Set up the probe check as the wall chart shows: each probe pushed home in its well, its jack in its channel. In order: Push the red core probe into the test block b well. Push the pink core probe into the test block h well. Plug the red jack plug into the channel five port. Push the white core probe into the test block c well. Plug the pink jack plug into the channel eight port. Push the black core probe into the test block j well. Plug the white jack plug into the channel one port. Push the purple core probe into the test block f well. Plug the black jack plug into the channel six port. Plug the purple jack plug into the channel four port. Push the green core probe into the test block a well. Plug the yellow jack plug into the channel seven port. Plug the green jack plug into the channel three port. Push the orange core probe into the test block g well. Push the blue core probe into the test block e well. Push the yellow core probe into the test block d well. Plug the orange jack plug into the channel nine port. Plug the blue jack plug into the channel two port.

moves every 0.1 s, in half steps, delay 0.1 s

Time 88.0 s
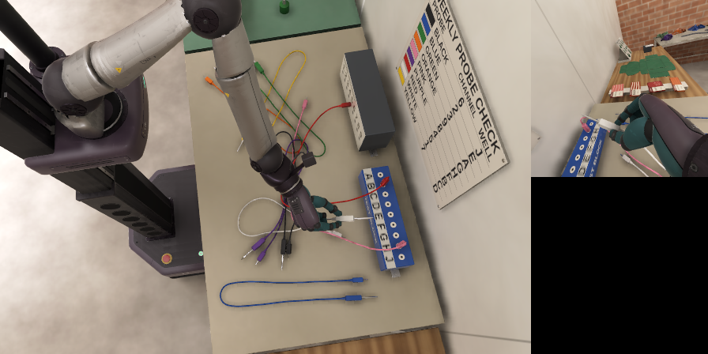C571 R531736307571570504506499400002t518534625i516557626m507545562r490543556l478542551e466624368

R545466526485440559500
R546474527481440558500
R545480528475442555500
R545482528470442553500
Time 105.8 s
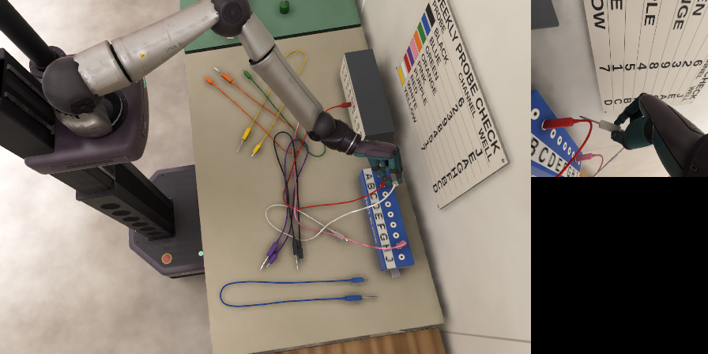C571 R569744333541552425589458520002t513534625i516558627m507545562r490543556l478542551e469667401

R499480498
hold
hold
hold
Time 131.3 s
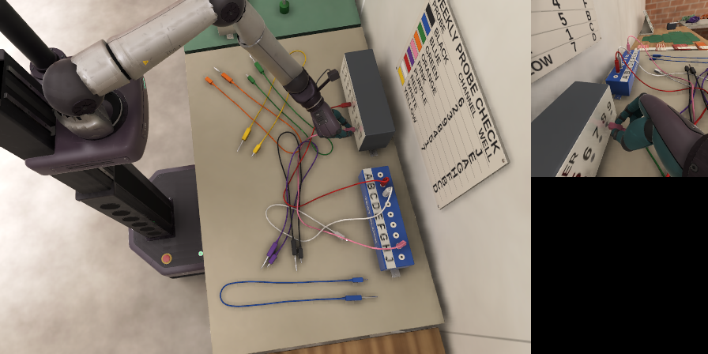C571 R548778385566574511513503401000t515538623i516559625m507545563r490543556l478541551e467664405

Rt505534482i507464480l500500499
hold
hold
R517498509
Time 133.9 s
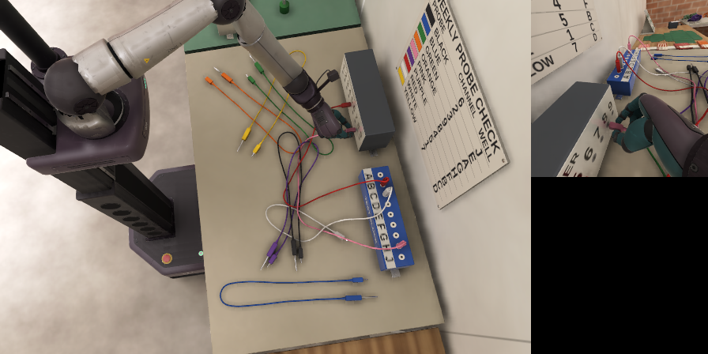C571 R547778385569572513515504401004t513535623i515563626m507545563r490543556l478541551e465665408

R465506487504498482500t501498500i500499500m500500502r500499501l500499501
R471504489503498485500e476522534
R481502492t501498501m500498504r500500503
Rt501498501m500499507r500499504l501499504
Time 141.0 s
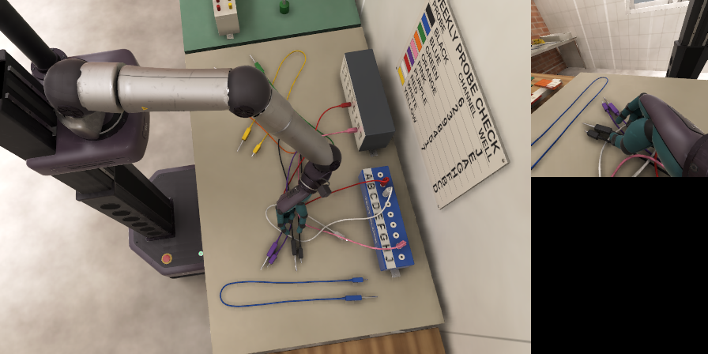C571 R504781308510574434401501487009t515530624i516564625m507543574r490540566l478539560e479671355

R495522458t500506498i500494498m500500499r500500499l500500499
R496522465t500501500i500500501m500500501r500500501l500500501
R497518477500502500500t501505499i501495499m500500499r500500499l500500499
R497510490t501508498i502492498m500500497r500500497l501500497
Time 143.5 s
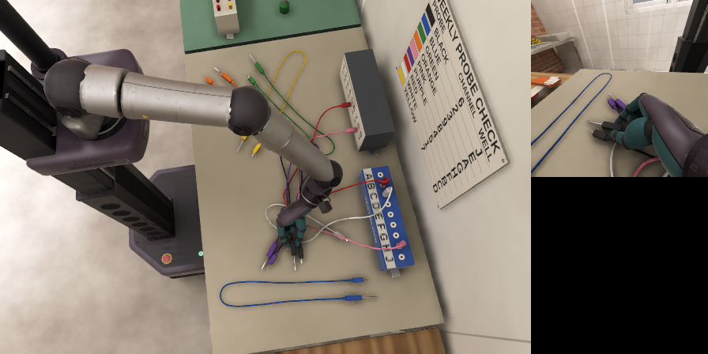C571 R503789300507575434401499489001t515535624i516560625m507543574r490540566l479539559e478681350

Rt503525489i504476489m500500497r500500497l501500497
Rm500500497r500500497
Rm500500497r500500497l501501497
Rm500500497r500500497
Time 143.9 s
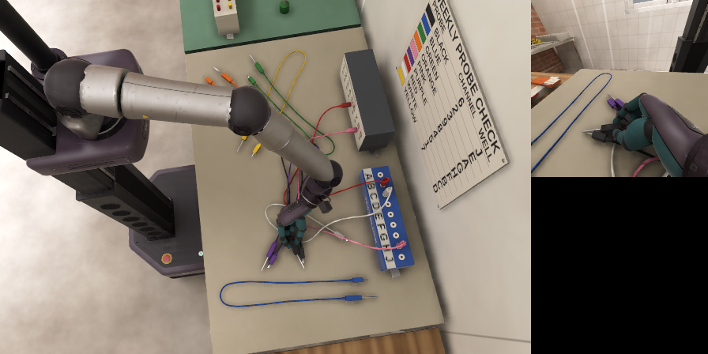C571 R504789300507575434401499489000t512538623i521559625m507543570r490540562l479539556e478681350

Rm500500497r500500497l500500498
Rm500500497r500500497l500500498
hold
Rt505517494i499480492m500500501r499500500l500501500
Rt504504498i496493497m500500505r500500503l501499502
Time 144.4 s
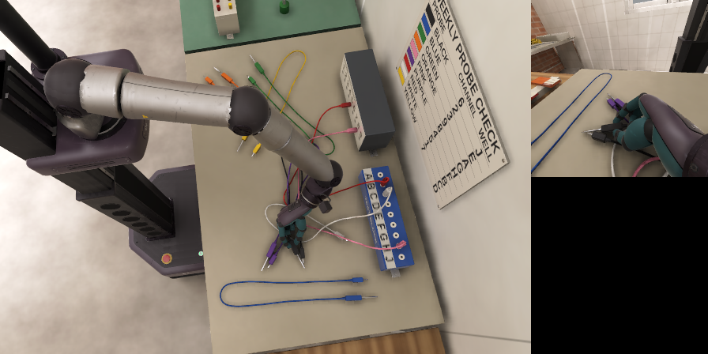C571 R504789300507575434401499489000t512538623i521559625m507543566r490540558l479540553e478681350

Rt503495501i494502500m500500506r500500507l500499505
Rt503494501i494504500m500500506
Rt502495501i497504500l500500503
Rr500500502l500500502
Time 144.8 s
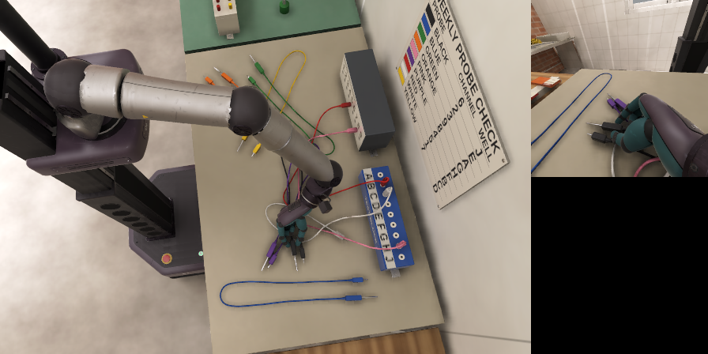C571 R504789300507575434401499489006t515532624i515562625m507543573r490540565l479539558e478681350

Rt500499500i500501500
Ri500499500
Ri500499500
hold
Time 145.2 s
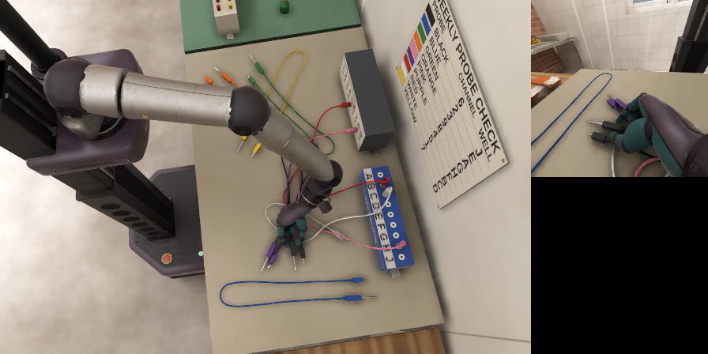C571 R504789300507575434401499489007t515531624i515563625m507543574r490540566l478539559e478681350

hold
Rt500504500i501495500
hold
Rt500504500i501495500
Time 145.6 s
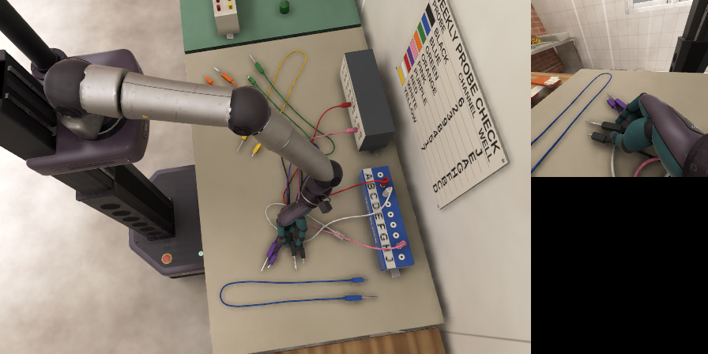C571 R503789300507575434401499489004t515533624i516560626m507543574r490540566l478539559e478681350

Rt500501499i500498499
Rt501510497i501490496m500500499r500501498l501500499
Rt502518494i503482493m500500497r500500497l501500497
Rt502522492i504479491
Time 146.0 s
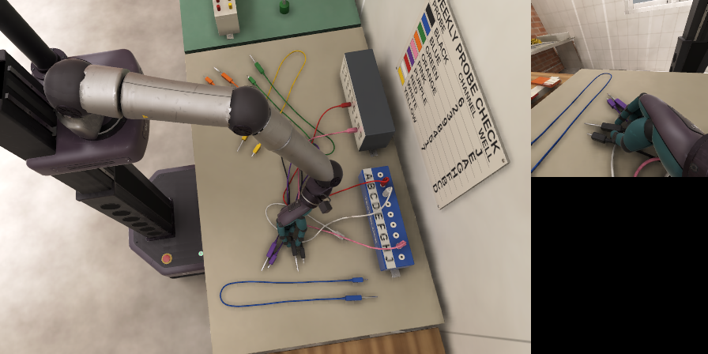C571 R503789300507575434401499489002t515534624i516558625m507543573r490540565l479539559e478681350

Rm500500497r500500497l501500497
Rt502521492m500500497r500500497l500500498
Ri498480491m500500497l500500498
Rm500500497r500500497l500500498
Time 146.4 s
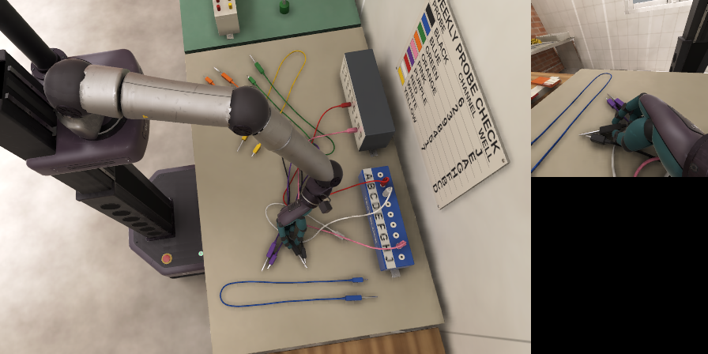C571 R504789300507575434401499489000t513536623i523557625m507543569r491540561l479539555e478681350

hold
Rm500500497r499500497l500501498
hold
Rt506519493m500500497r500501498l500501498
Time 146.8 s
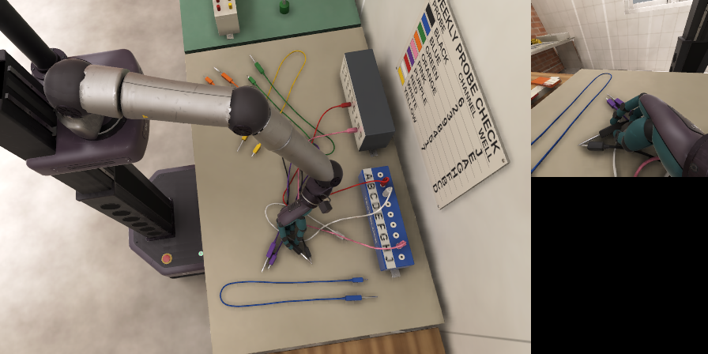C571 R504788300507574434401500489000t511537623i527555625m507543566r490540558l479540553e478681350

hold
hold
Rt506517494i492484493m500501500l500501500
Rt505507498i491493497m500500504r499500503l500500502
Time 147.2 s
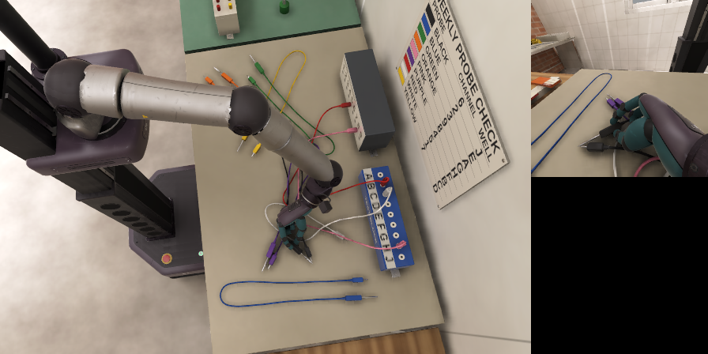C571 R504788300507574434401500489000t511538623i527555625m507543564r491541557l479540551e478681350

Rt505494501i493504500m500499507r499502505l500499505
Rt504490501i498509500m500499507r500499507
Rt503490501i498510500m500500503r500499505l501498504
Rm500500502r500500502l501499503
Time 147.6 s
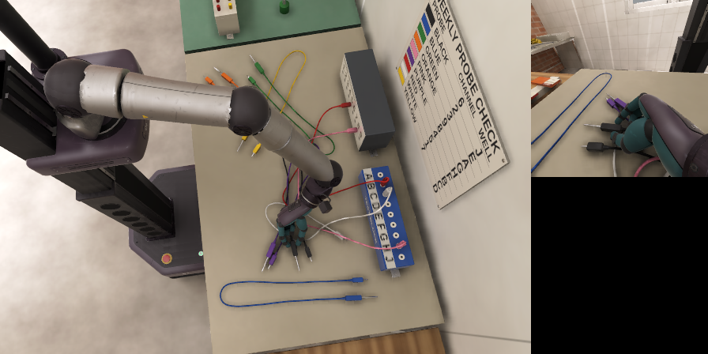C571 R504789300507575434401499489011t515528624i516566625m507543571r490540564l478539557e478681350

Rt500498500i499502500m500500502r500500502
Rr500500502
Rm499500502l500500501
Ri500499500m499501502
hold
R497494500m500501501
R498488501
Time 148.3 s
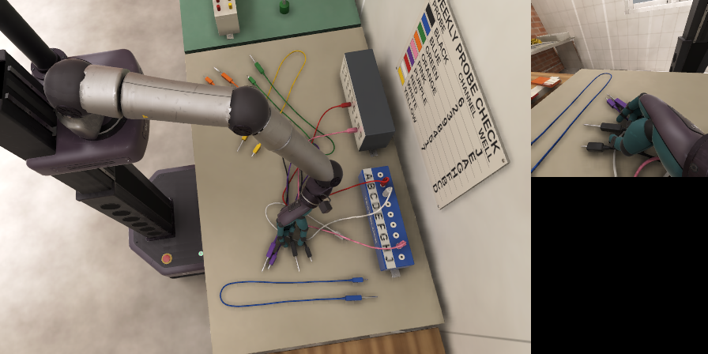C571 R503789300507575434401499489014t515526624i515568626m506543574r490540566l479539559e478680350

R498480504499498498500
R499474511
R496470521
R493468531
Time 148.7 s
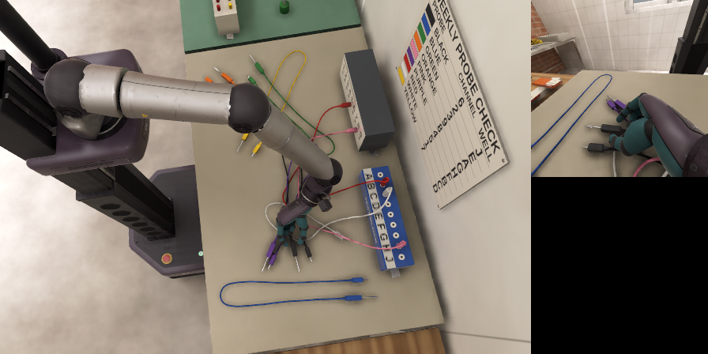C571 R504786301508574433401500488014t515526624i515568626m506543574r490540566l479539559e479677350

R494472538
R494478538
R495484532
R496490521
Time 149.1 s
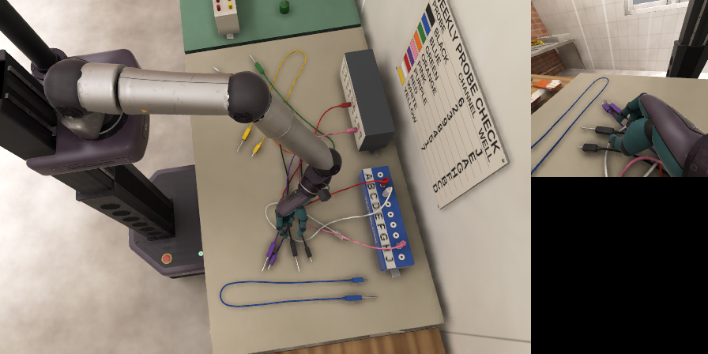C571 R503781307508574433401500488014t515526624i515568626m506543574r490540566l479539559e479671354

R496494511
hold
hold
hold
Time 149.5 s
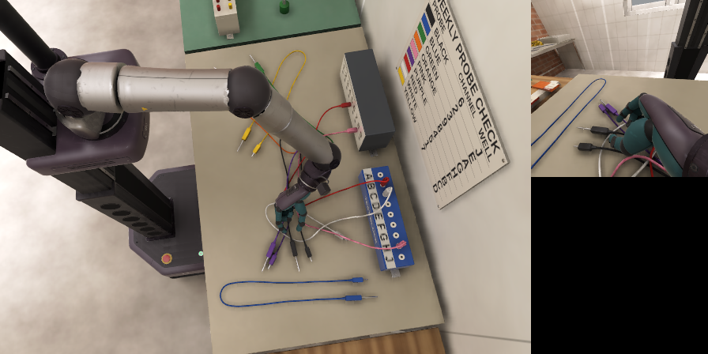C571 R502780309508574433401500488014t515526624i515568626m506543574r490540566l479539559e479670355

R499502488502496499500t500503500i500496500
R499508476502492499500t500506499i501494499m500500499r500500499e500504497
R497516457500486500500t500503500i500497500m500501500r499500500e499510493
R497524447500482500500t500507498i501492498m500500499r500500499l500501500e499516493
R497532454500484500500t500498500i500501500m500500501r500500501
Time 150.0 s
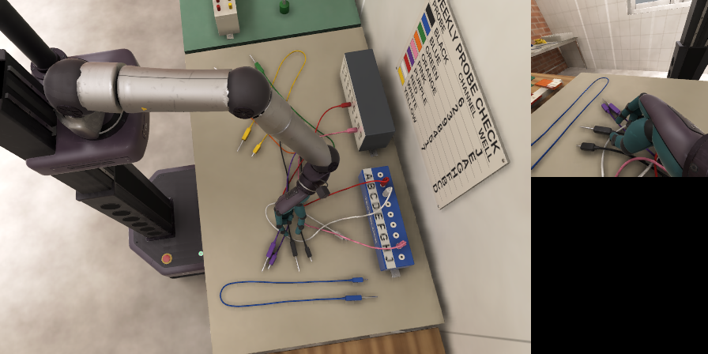C571 R503782305511574434401500483008t515530624i516563625m506544574r490540566l479539559e479671354

R498534468t500499500
R499530483t500497501i499504501
R499522493
R498512497
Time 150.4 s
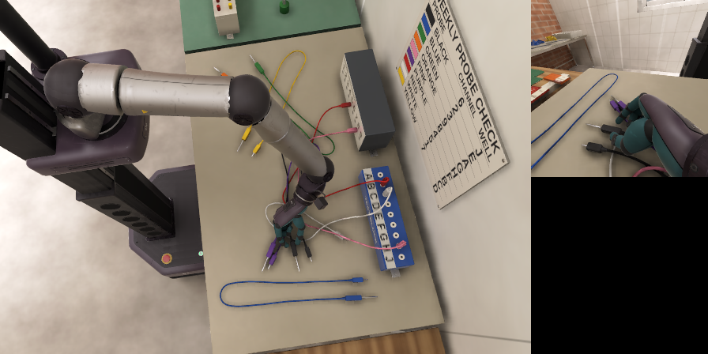C571 R503787300515574435402500478009t515530624i516563625m506544575r490540567l478539559e479675353

R497506500
hold
hold
hold
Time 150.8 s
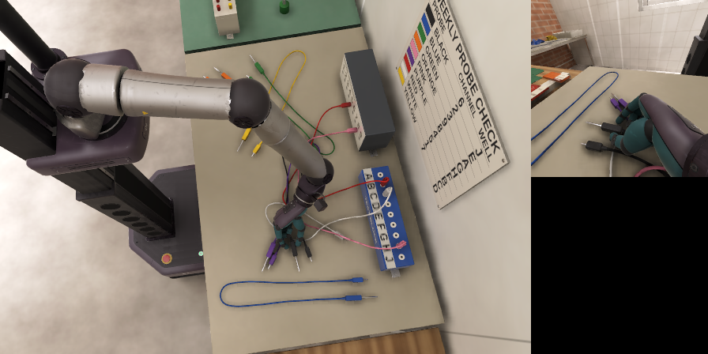C571 R503789299515574435403500478009t515529624i515564625m506544575r490540567l478539559e479677352

Rt500505500i501495500
R500498500
Ri501495500
Rt500504500i500495500
Rt501508498i501491497m500500499r500500499
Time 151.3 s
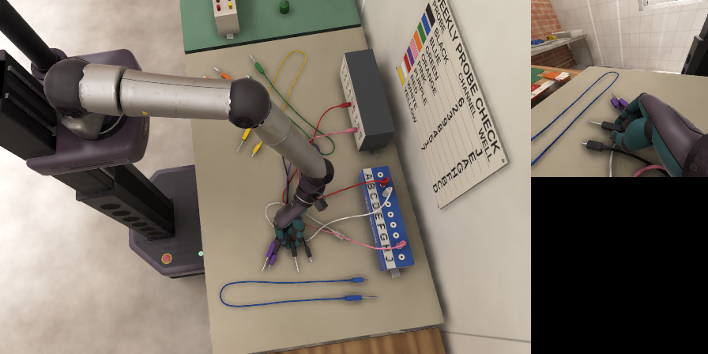C571 R503789299515574435403500478004t515533624i516560626m506544575r490540567l478539559e479677352

Rt502519494i503481493m500500497r500500497l501500498
Rt503527489i505473488
Rm500500497r500500497l501500497
Rm500500497r500500497
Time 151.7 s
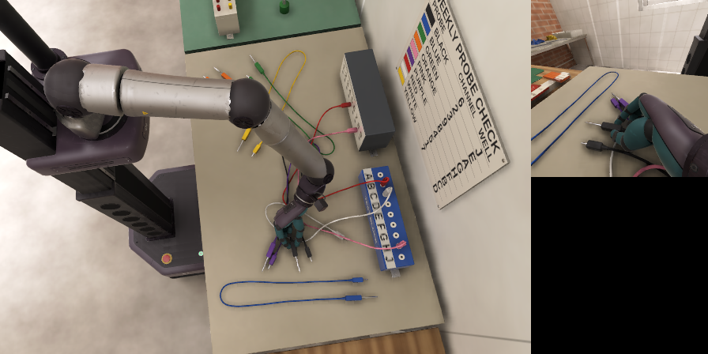C571 R503789299515574435403500478001t515535624i516558626m506544572r490540564l479540557e479677352

Rm500500497r500500497l501500498
Rm500500497r500500497l500500498
hold
Rm500500497r500500497l500500498
hold
Rm500500497r500501497l500501498
hold
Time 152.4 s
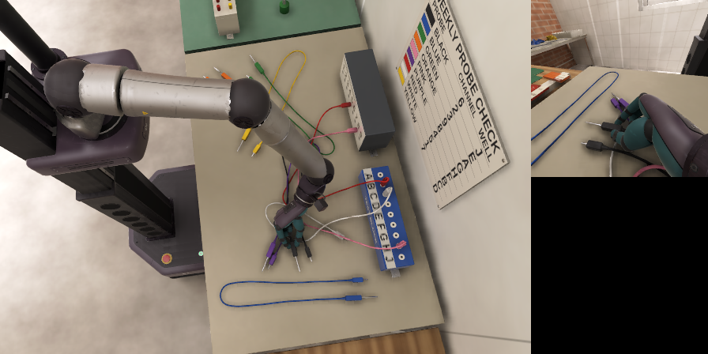C571 R503789299515574435403500478001t515535624i516558626m506544565r490540558l479540552e479677352

Rm500500497l500501499
hold
Rm500501498r500501499l500501499
R497490500
R497478500500498500500
R502456499503494500500r499502499
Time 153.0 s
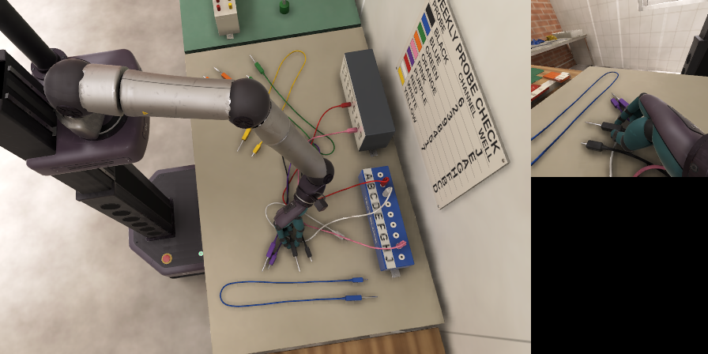C571 R503789299515574435403500478001t515535624i516558626m507545563r490541556l478542551e479677352

R503436498507486502500
R509412493514472505500
R514396489521458507500
R522382486526444510500e473350491
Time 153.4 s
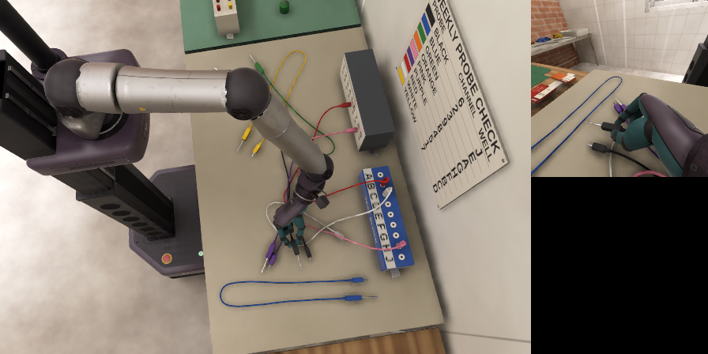C571 R504777299520578441405500468001t515535624i516558626m507545563r490543556l478542551e478659352

R527376482528434516500e459348483
R530374480529428521500e449356474
R532378480527426525500
R537390482526426528500
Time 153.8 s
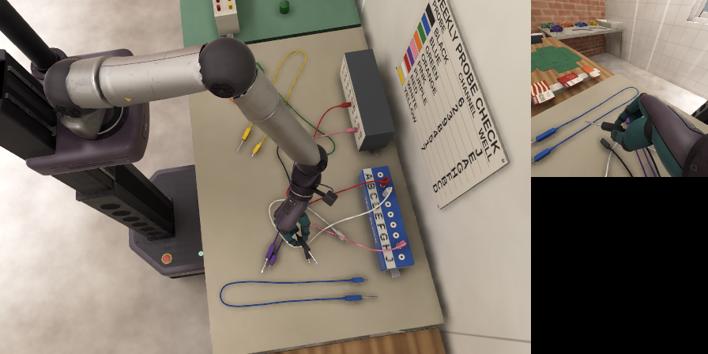C571 R510758297531588464424500435001t515535624i516558626m507545563r490543556l478542551e470634348

R541406481523424530500
R548428483519424534500
R551448484516424533500
R555464485511424534500
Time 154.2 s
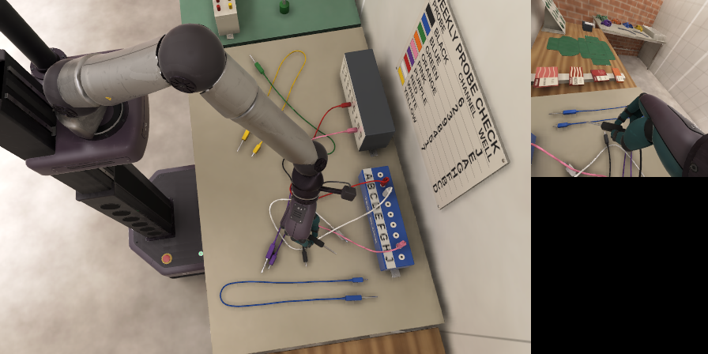C571 R517743295524596489459500409001t515535624i516558626m507545563r490543556l478542551e462623339

R556472487507424535500
R557476489503424536500
R555480490499424538500
R555486493494424538500
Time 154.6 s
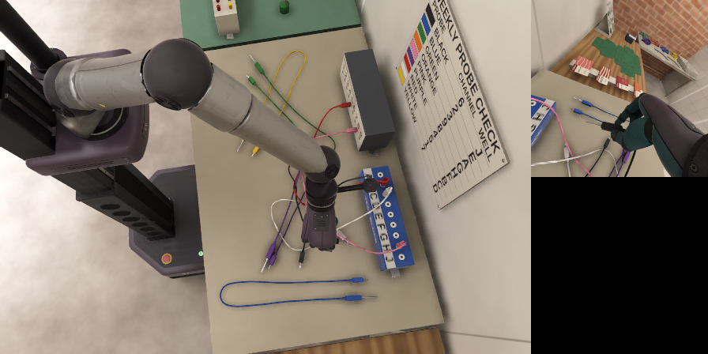C571 R525739294508600500496500400001t515535624i516558626m507545563r490543556l478542551e460623333

R555492493491424537500e512530483
R556498494487424535500e515532491
R555502495485424532500e518534494
R554504498481424530500
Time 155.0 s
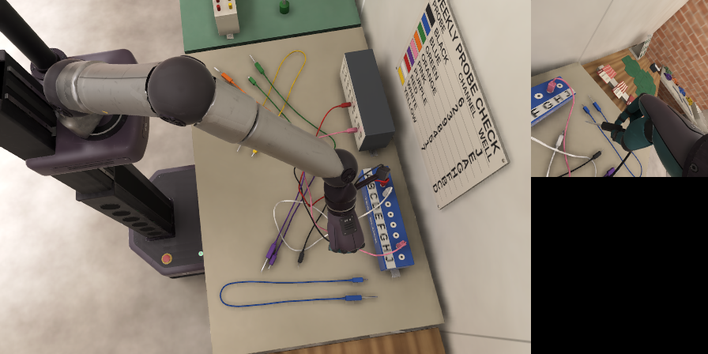C571 R534738292487599494539500408001t515535624i516558626m507545563r490543556l478542551e461627329

R553506497476424528500
R556506500472424526500
R556506500470424523500
R557506501468424517500
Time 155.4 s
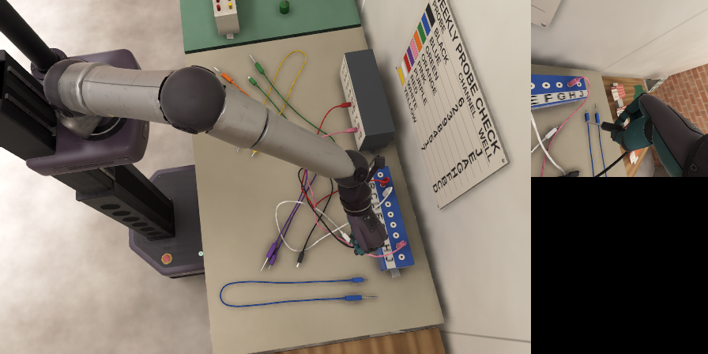C571 R543739291476594474575500433001t515535624i516557626m507545563r490543556l478542551e464633329

R558504500467424516500
R560504502464424513500
R560504499463426508500
R560504499464428503500
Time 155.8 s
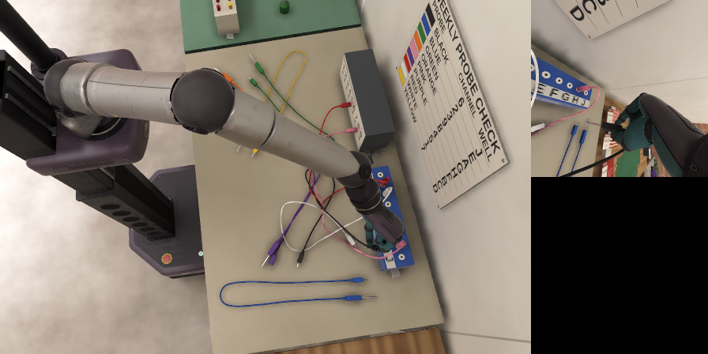C571 R554739290484584448596500472001t515535624i516558626m507545563r490543556l478542551e467637331

R561506501466430499500
R562514502472442499500
R565522505479456499500
R561530506488474497500
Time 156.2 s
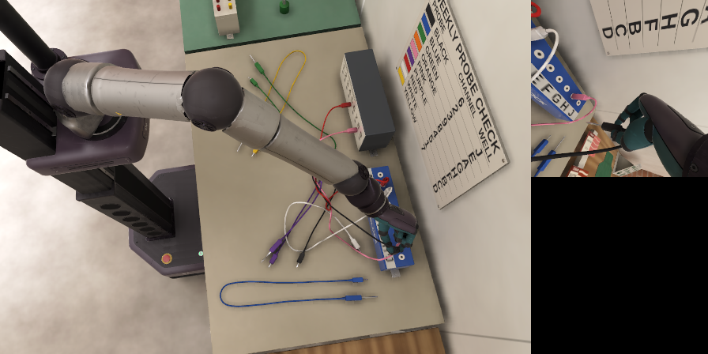C571 R565740289508571430599500511001t515535624i516558626m507545563r490543556l478542551e470641334

R555530505493486498500
R539524505
R525514506
R511506504
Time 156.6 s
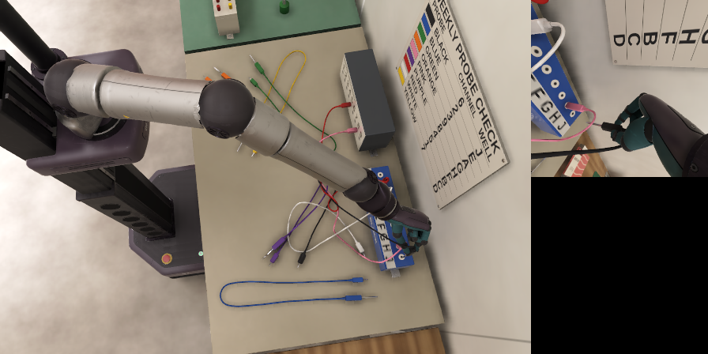C571 R576745290517567428597501523001t515535624i516558626m507545563r490543556l478542551e474653336

hold
R498500501502498499500
hold
hold
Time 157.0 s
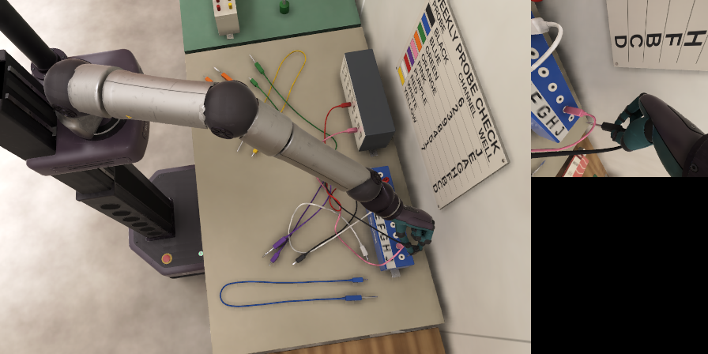C571 R577746290517567428597500523001t515535624i516558626m507545563r490543556l478542551e474654336

hold
hold
hold
hold
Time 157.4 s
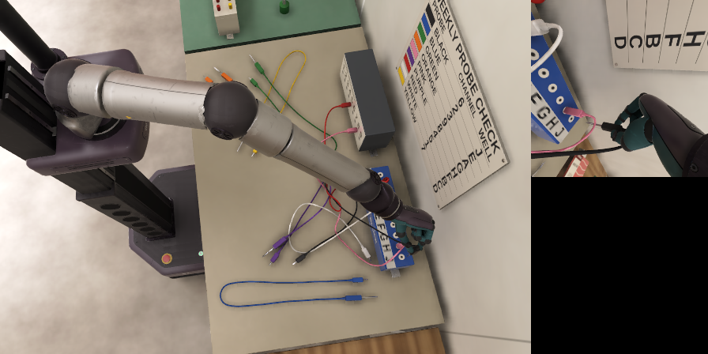C571 R577746290518567428597500524001t515535624i516558626m507545563r490543556l478542551e474654336

R494498499
hold
hold
hold
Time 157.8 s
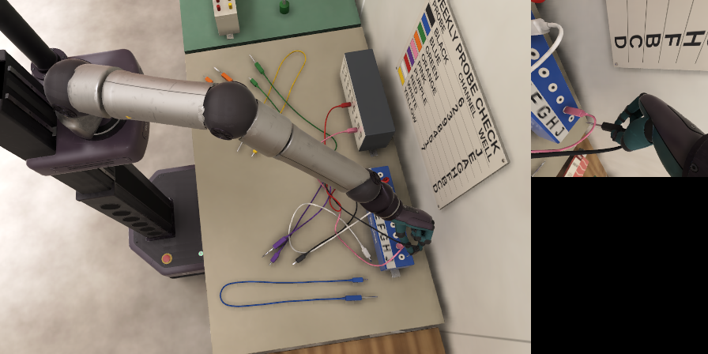C571 R577746290518567428597500524001t515535624i516558626m507545563r490543556l478542551e474654336

R496498501
R494504502
R491516505506500501500
R490528503508500501500
R493534501510500503500
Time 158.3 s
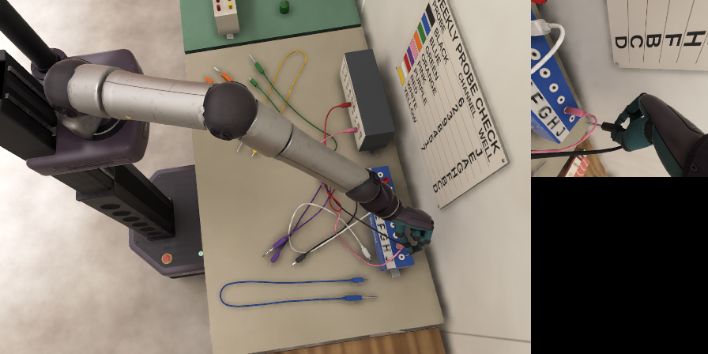C571 R577747290518568429597500524001t515535624i516558626m507545563r490543556l478542551e474654335

R496532498508500501500
R497528500
R497520500
R497508500
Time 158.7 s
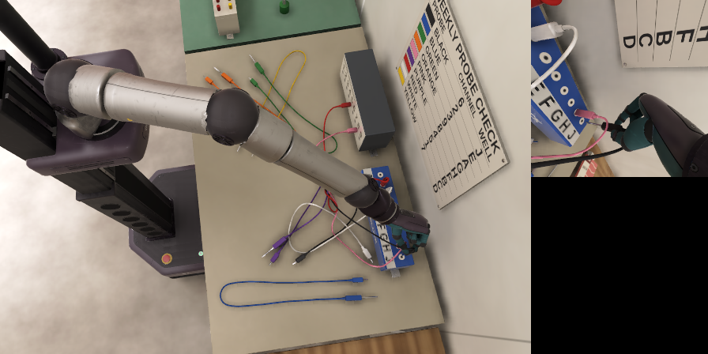C571 R576753290517571432597500524001t515535624i516558626m507545563r490543556l478542551e474658334

hold
hold
hold
R497502502500500503500
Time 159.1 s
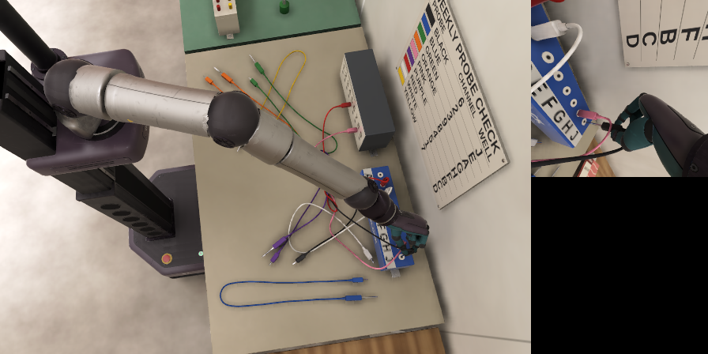C571 R576754290517571432597499524001t515535624i516558626m507545563r490543556l478542551e475659334

R498506501
R498508501
R499508498
R498508497
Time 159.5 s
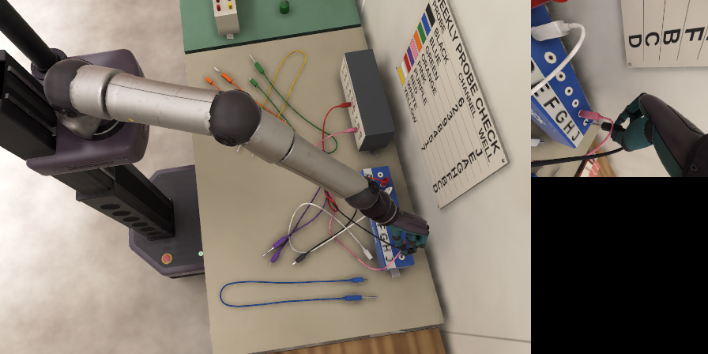C571 R576755290516572432597501524001t515535624i516558626m507545563r490543556l478542551e475661335

R496510498
hold
hold
hold
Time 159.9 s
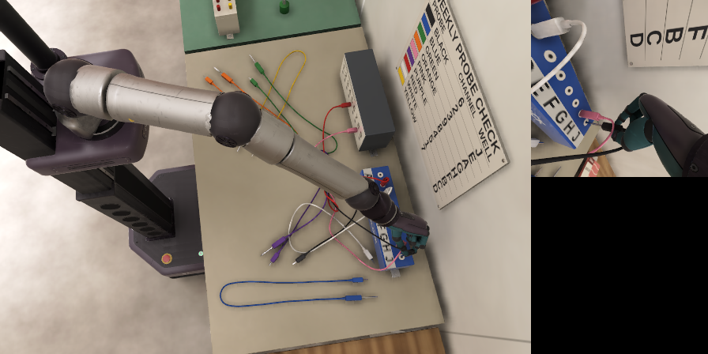C571 R577756290516571432597500524001t514535624i516558626m507545563r490543556l478542551e475662335

R496498501
R494490499
R496490498
R499490496
R499496496
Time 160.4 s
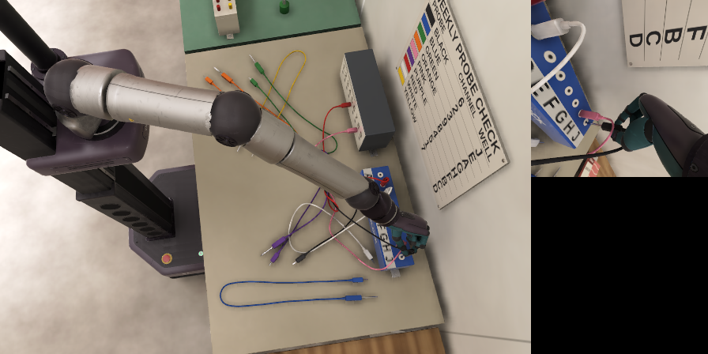C571 R577755289516572432597501524001t515535624i516558626m507545563r490543556l478542551e475661335

R499502498
R497508500
R497510500
hold
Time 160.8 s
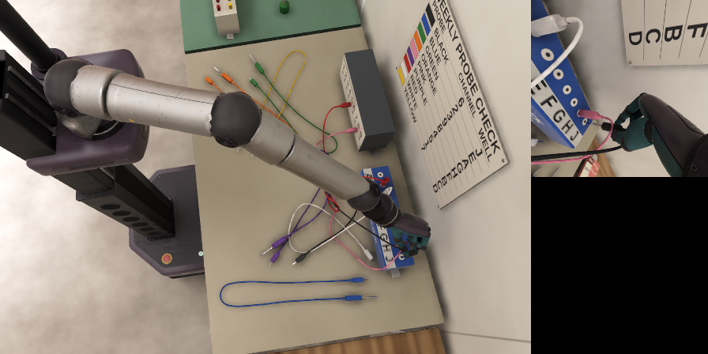C571 R577756289516572432597501524001t515535624i516558626m507545563r490543556l478542551e475662335

R496506501
hold
hold
R496498501
R496490501
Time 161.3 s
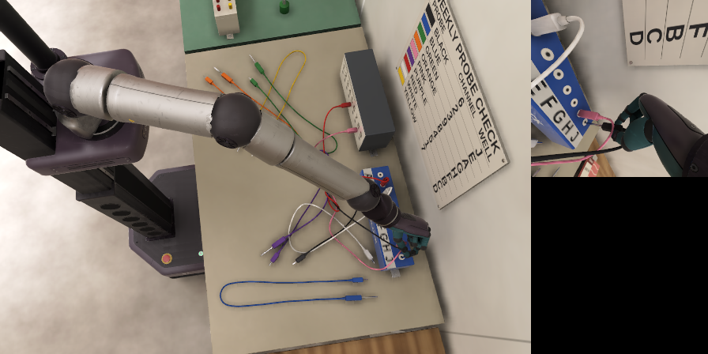C571 R577756289516571432597501524001t514535624i516558626m507545563r490543556l478542551e475663335

R497490500
R500492497
hold
R499502498
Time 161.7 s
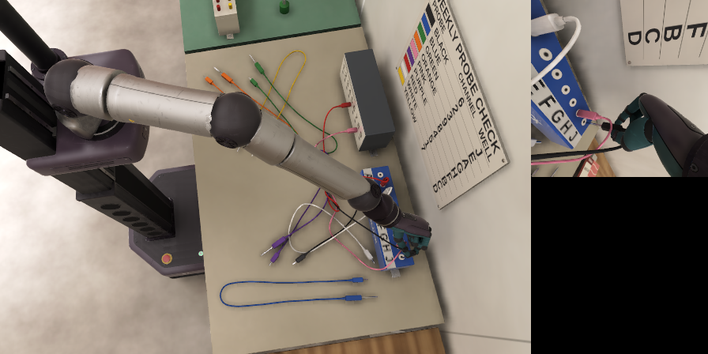C571 R578755289516572432597501524001t515535624i516558626m507545563r490543556l478542551e475662335

R497508500
R498510501
hold
R497506502
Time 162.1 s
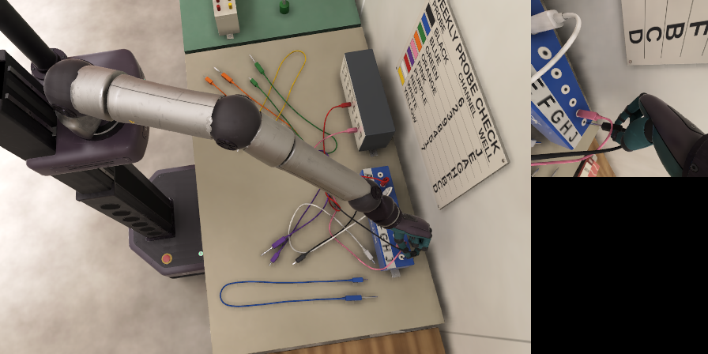C571 R578756288516572432597501524001t515535624i516558626m507545563r490543556l478542551e475663335

hold
hold
R496496501
R496486501
R496474501
